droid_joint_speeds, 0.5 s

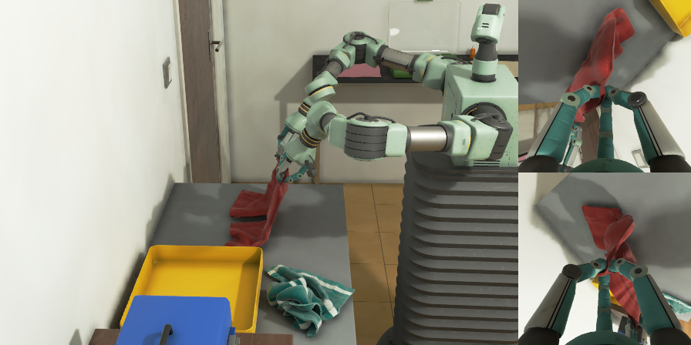R joints 102 34 -109 107 -133 68 114, 595 -112 980, 50 17 -85, -59 78 -19, 2, tips 0 -6 147, 5 7 146, -12 6 145. L joints 103 33 -106 110 -134 73 123, 580 94 1004, 50 -17 -85, 50 85 13, 0, tips 0 6 147, 7 -8 148, -7 0 147. Torso joints 372. Base. Camera 447 1830 1891, 10 -89 -45, -99 -10 -2

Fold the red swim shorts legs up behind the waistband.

[-0.11, 0.04, -0.04, 0.22, -0.21, 0.07, 0.20, 0.75, 0.000, 0.000, 0.000, 0.000, 0.000, 0.000, 0.000, 0.000, 0.000, -0.08, 0.02, -0.10, 0.26, -0.21, 0.05, 0.26, 0.68, 0.000, 0.000, 0.000, 0.000, 0.000, 0.000, 0.000, 0.000, 0.000, -0.003, 0.000, 0.000, 0.000]
